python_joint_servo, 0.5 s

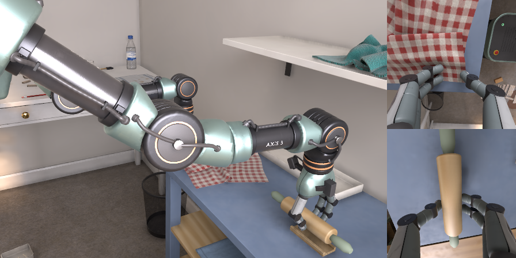R joints 46 8 43 9 -81 -6, 667 -310 48, 14 4 -99, 99 0 14, 31, tips 0 -24 145, 12 24 146, -12 24 146. L joints 29 -11 65 -6 -93 5, 570 128 17, 1 -7 -100, -100 0 -1, 31, tips 0 25 145, 12 -23 147, -12 -24 147. Torso joints 727. Base. Camera 121 -727 529, 45 80 -39, 88 -47 3
right.servo_j([0.796, 0.142, 0.759, 0.154, -1.421, -0.112])
right.gripper.move(0.031)
right.move_thumb(0.000, -0.024, 0.145)
right.move_index(0.012, 0.024, 0.146)
right.move_middle(-0.012, 0.024, 0.146)
left.servo_j([0.507, -0.195, 1.141, -0.104, -1.632, 0.083])
left.gripper.move(0.031)
left.move_thumb(0.000, 0.025, 0.145)
left.move_index(0.012, -0.023, 0.147)
left.move_middle(-0.012, -0.024, 0.147)
torso.move(0.727)
base.move(0.000, 0.000, 0.000)

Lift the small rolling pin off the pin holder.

right.servo_j([0.834, 0.155, 0.623, 0.160, -1.328, -0.143])
right.gripper.move(0.017)
right.move_thumb(0.000, -0.002, 0.136)
right.move_index(0.012, 0.005, 0.140)
right.move_middle(-0.012, 0.005, 0.140)
left.servo_j([0.508, -0.194, 1.134, -0.102, -1.629, 0.083])
left.gripper.move(0.032)
left.move_thumb(0.000, 0.024, 0.145)
left.move_index(0.012, -0.024, 0.147)
left.move_middle(-0.012, -0.025, 0.147)
